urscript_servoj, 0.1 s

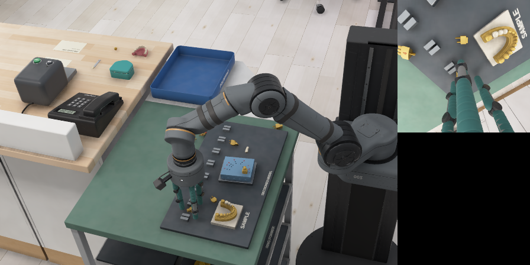R joints 34 30 37 81 -20 73 90, 372 -471 41, 0 0 -100, -9 100 0, 49. Torso joints 681. Base. Camera 1315 -8 1255, -69 -30 -66, -33 94 -9
servoj([0.5996, 0.5254, 0.6516, 1.4117, -0.3556, 1.2714, 1.5708])
rq_move(158)
set_torso([0.681])
set_base([0.000, 0.000, 0.0000])

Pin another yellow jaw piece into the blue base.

servoj([0.5870, 0.5395, 0.6701, 1.4302, -0.3399, 1.2245, 1.5846])
